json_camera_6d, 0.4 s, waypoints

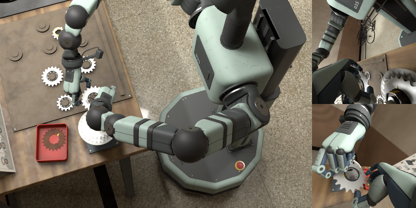R -228 -27 1558, 32 47 82, -39 86 -33, 31, tips 13 9 91, 13 69 91, 5 37 63, -8 34 56. L -169 -3 1550, -32 20 93, -40 86 -32, 31, tips 13 -9 91, 13 -69 91, 5 -37 62, -8 -34 56. Base. Camera 2453, 1 -37 -93
{"right": {"position": [-0.228, -0.027, 1.558], "rotation": [0.865, 0.210, -0.456, -0.386, 0.860, -0.335], "gripper": 0.031, "thumb": [0.013, 0.009, 0.091], "index": [0.013, 0.069, 0.091], "middle": [0.005, 0.037, 0.063], "ring": [-0.008, 0.034, 0.056]}, "left": {"position": [-0.169, -0.003, 1.550], "rotation": [0.858, 0.472, 0.200, -0.398, 0.859, -0.322], "gripper": 0.031, "thumb": [0.013, -0.009, 0.091], "index": [0.013, -0.069, 0.091], "middle": [0.005, -0.037, 0.062], "ring": [-0.008, -0.034, 0.056]}, "base": [0.000, 0.000, 0.000]}

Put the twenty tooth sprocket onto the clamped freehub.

{"right": {"position": [-0.223, -0.008, 1.550], "rotation": [0.830, 0.277, -0.484, -0.463, 0.826, -0.321], "gripper": 0.029, "thumb": [0.013, 0.010, 0.091], "index": [0.013, 0.068, 0.091], "middle": [0.005, 0.037, 0.062], "ring": [-0.009, 0.034, 0.055]}, "left": {"position": [-0.169, 0.020, 1.540], "rotation": [0.820, 0.546, 0.171, -0.479, 0.818, -0.319], "gripper": 0.030, "thumb": [0.011, -0.010, 0.091], "index": [0.012, -0.067, 0.091], "middle": [0.005, -0.037, 0.062], "ring": [-0.008, -0.033, 0.056]}, "base": [0.000, 0.000, 0.000]}
